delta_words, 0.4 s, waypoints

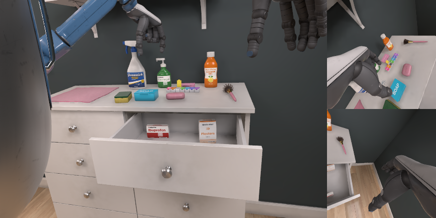R 265 44 546, 0 100 0, 86 0 51, 136, tips 21 -15 175, 30 148 177, 6 149 178, -18 150 173, -40 147 146. L -56 58 1022, -1 100 -2, -73 -2 -69, 72, tips 21 -2 177, 21 -127 178, 9 -62 105, -14 -57 94, -30 -55 85. Camera 454, -2 32 95, 100 7 0

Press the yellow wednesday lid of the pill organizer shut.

R right 0 tipaway 0 L right 55 down 62 away 45 tipaway 1 ccw 14 tipright 1 close 21t500484500i500511500m500500501r500500500l501500500
